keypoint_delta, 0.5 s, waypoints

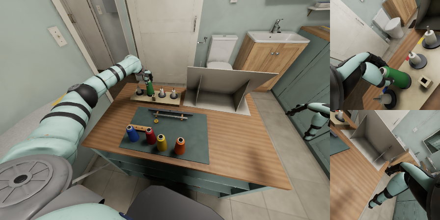R 425 325 207, 0 100 0, 21 0 98, 81, tips 13 -10 103, 18 89 104, 3 90 105. L -131 430 638, 0 100 0, -40 0 -92, 30, tips 13 -19 104, 18 -61 105, 3 -63 105. Base. Camera 558, -4 74 67, 100 5 0

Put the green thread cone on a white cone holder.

R500500500t500500500 L500500500491501480509501520t500513500i500489500m500489500 B500500500
